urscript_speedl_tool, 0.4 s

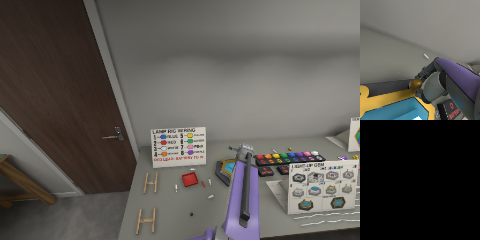R 447 766 595, -1 100 -1, 53 1 85, 17, tips 10 32 121, 24 63 123, 6 64 122, -8 29 68, -16 30 59. Base. Camera 1703, 0 57 82, 100 0 0

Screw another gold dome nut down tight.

speedl(in_tool([0.002, 0.002, 0.001, -0.01, 0.01, 1.91]), a=5)
rq_move(249)
set_thumb([0.009, 0.000, 0.000])
set_index([0.000, 0.000, 0.000])
set_middle([0.000, 0.000, 0.000])
set_ring([0.000, -0.001, -0.003])
set_little([-0.003, 0.003, -0.005])
set_base([0.000, -0.001, -0.002])
